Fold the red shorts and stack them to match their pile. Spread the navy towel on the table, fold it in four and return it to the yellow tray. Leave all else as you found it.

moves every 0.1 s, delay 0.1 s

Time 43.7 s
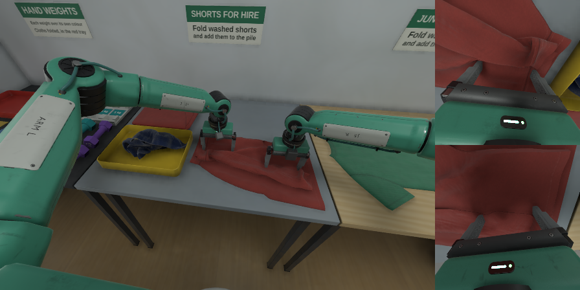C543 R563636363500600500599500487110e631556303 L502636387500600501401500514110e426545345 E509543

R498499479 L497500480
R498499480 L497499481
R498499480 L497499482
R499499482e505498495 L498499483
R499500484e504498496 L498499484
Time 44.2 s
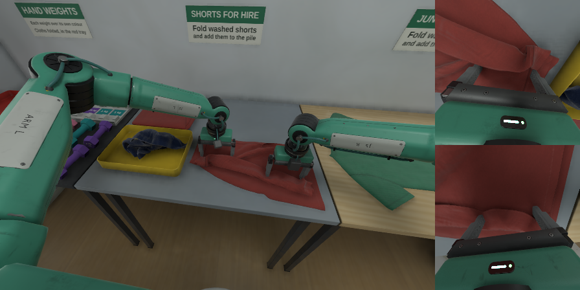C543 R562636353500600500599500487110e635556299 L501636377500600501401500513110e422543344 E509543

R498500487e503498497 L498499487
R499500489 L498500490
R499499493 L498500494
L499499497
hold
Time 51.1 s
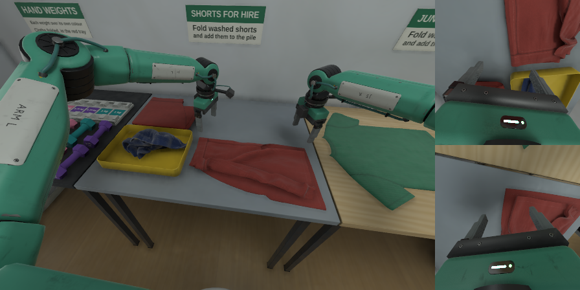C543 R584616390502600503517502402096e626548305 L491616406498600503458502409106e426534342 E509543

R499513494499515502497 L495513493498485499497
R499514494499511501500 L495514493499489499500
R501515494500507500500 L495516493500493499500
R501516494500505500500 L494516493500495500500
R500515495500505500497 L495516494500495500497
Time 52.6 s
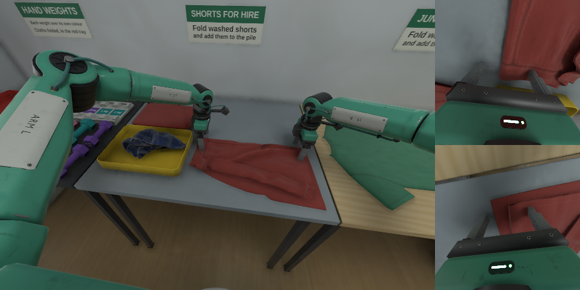C543 R585637386500600500487500401090e628557305 L487636401500600500486500401100e424542344 E509543

hold
hold
R500499500500500500496 L500500501500500500494
R500499501500500500491 L500500502500500500487
R500499502 L500499503
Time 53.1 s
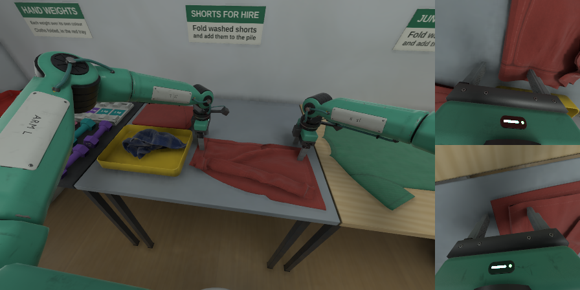C543 R585637387500600500487500401081e628558306 L487637402500600500486500401087e424543344 E509543

R500499502500500500496 L500499503500500500494
R500499501 L500499503
R501499501501500500496 L500499502501500500494
R501498501 L500499503
R500498501500500500495 L500499503501500500493
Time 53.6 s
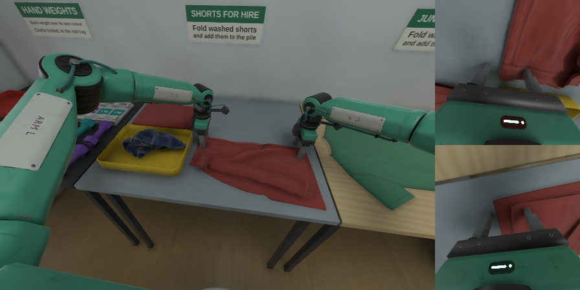C543 R585637388500600500487500401073e627558306 L488637403500600500486500401075e425544344 E509543

R500499502 L500499503
R500500502500500500496 L500499503500500500494
R500499502 L500499503
R500498501500500500496 L500499503500500500494
R500499501 L500499503
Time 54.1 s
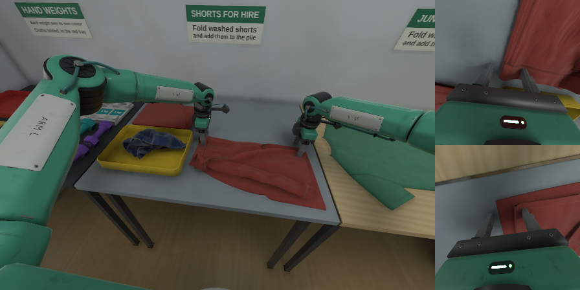C543 R586637389500600500487500401060e626558307 L488637405500600500486500401056e426544345 E509543

R500499502 L500499502
R500499501
hold
hold
R500497498501500500504
R500495497500500500520 L500500500500499499497
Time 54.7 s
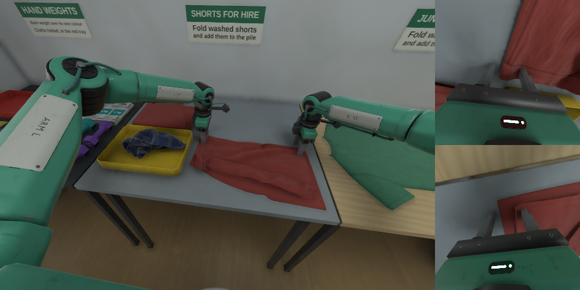C543 R586637390500600500487500401060e626558307 L488637406500600500486500401056e427545345 E509543

R500495494
R499497492500500499504 L499499500501500500500
R499500492
R499503495
R500505498 L500500500
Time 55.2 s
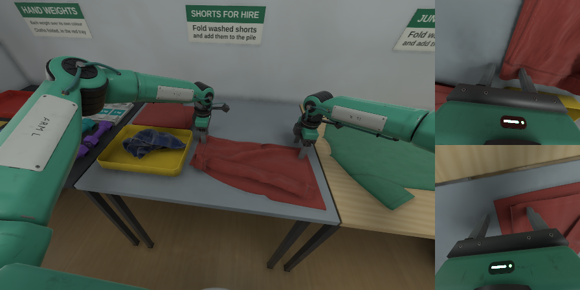C543 R586636387500600500487500401084e627557306 L488637407500600500487500401053e427545345 E509543

R499506499
hold
hold
R500501499
hold
hold
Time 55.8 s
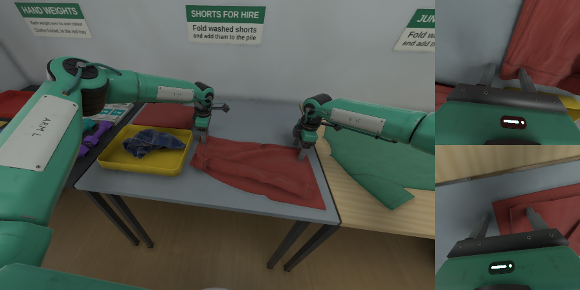C543 R586638387500600500487500401084e627558306 L488637407500600500487500401053e427545345 E509543

R500500499501500500495 L500499500500500500497
R500500501 L500500500500500500497
R500501502500500500493
R501501502
R501500503501500500495
R501500503
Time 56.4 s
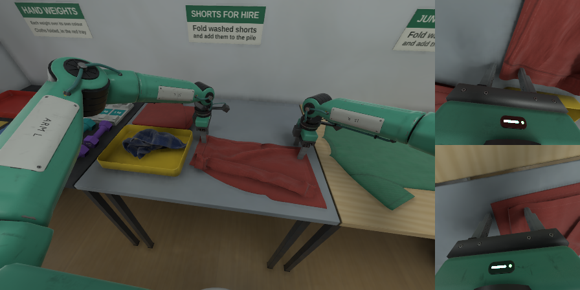C543 R586638388500600499487499401074e627559306 L488637407500600500487500401050e427546345 E509543

R500501503501500500495 L500499500
R500501503
R501500503501500500495 L499500500500500500497
R501501502 L499500500500500500497
R501501502501500500494
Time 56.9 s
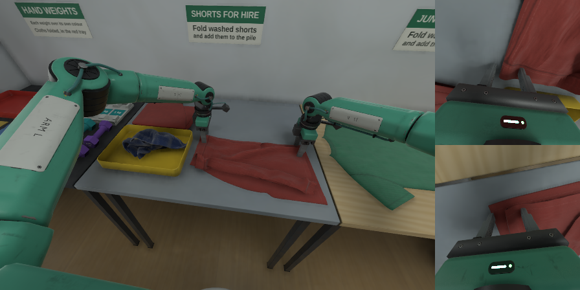C543 R586638389500600500487500401060e626559307 L488637408500600500487500401048e428546345 E509543

R501500503
L500500500
R500501501
hold
hold
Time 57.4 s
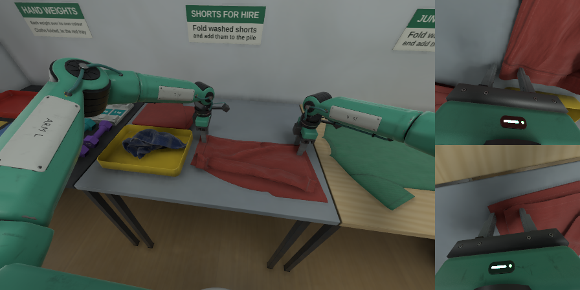C543 R587638390500600500487500401054e625559307 L488637408500600500487500401048e428546345 E509543

R500502499498500500500 L500501500497500500500
R500502499496500500493 L500503499494500501494
R500502500497500500500
R500502500499500500492 L499501499499500500490
L499501499500500500500
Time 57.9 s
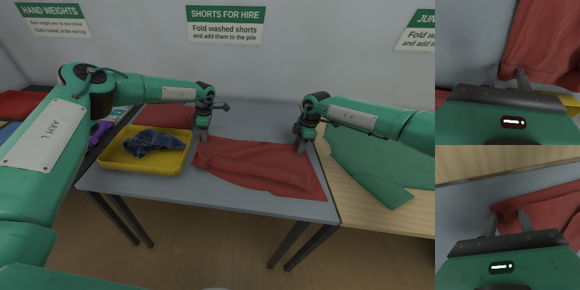C543 R587638391500600496487496401047e624560309 L488638408499600494487494401042e430548346 E509543

R500502499500500500493 L499501499500500500493
L499501499
R500502499500500500493 L499501499500500500494
hold
R500502500499500500493 L499502499500500500493
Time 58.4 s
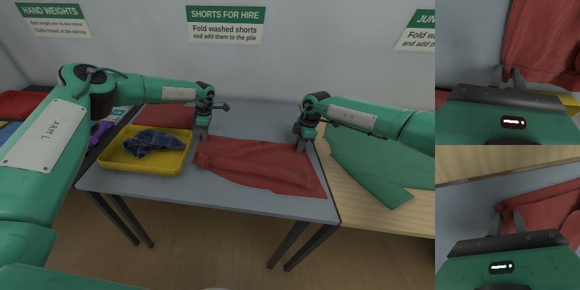C543 R587638391499600495487495401027e624560309 L488637408499600493486493401024e430549346 E509543

hold
R500502499500500500492 L499502499500500500494
R500502498500500500500
R500502498499500500495 L499502499500500500496
hold
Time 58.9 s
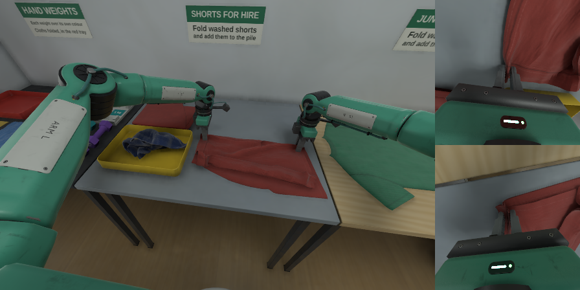C543 R587638391499600494487494401009e623560309 L488637407499600493486493401007e430549346 E509543

hold
hold
L499503499
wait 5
R500496499 L499496499
R500489499 L499489499
R500482499 L499482500
R500477499 L499478499
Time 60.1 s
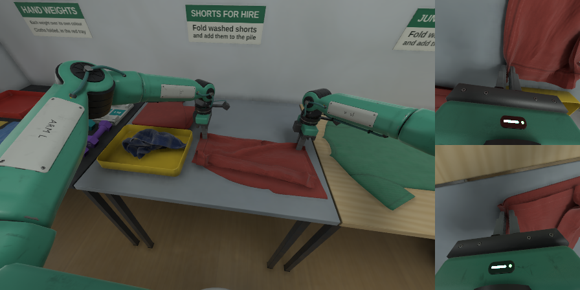C543 R587635390499600493487493401008e623559309 L488635407499600493486493401007e429547345 E509543

R500475500501500500500 L499475499501500500500
R500474501 L499474500502500500500e503486499
R501472502 L499471502
R501470502501500499500 L499469502
R501469503502500499500 L499468502502499500500
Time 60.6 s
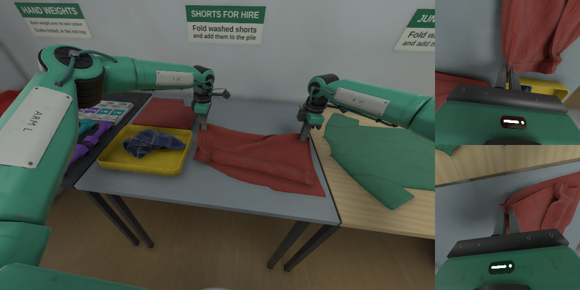C543 R587622392499600494487494401008e624553308 L488621408499600495486495401007e428540344 E509543

R501467504503500499500e496484501 L500467503503500499500
R502465506504500500500e496482500 L500465505504500499500
R501464507504500500500e495485501 L500464506504500500500
R502464509504500499500 L500463508504500500500
R502464511504500499500 L501462510504500499500
